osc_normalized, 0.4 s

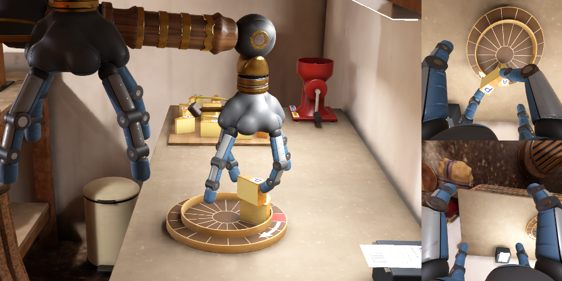R 757 -201 310, 0 0 -100, 0 100 0, 195, tips 0 -110 179, 109 0 179, 0 109 179, -109 0 179. L 714 242 122, 1 1 -100, -100 7 0, 55, tips 0 37 179, 116 0 177, 0 -37 179, -116 0 177. Base. Camera 1370 -680 573, -60 73 -31, 77 64 1

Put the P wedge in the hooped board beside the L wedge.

[0.000, 0.000, 0.000, 0.000, 0.000, 0.000, -1.00, 0.000, 0.000, 0.000, 0.000, 0.000, 0.000, 0.000, 0.000, 0.000, 0.000, 0.000, 0.000, -0.004, 0.005, -0.106, 0.000, 0.000, 0.000, 0.59, 0.000, 0.000, 0.000, 0.000, 0.000, 0.000, 0.000, 0.000, 0.000, 0.000, 0.000, 0.000, 0.000, 0.000, 0.000]
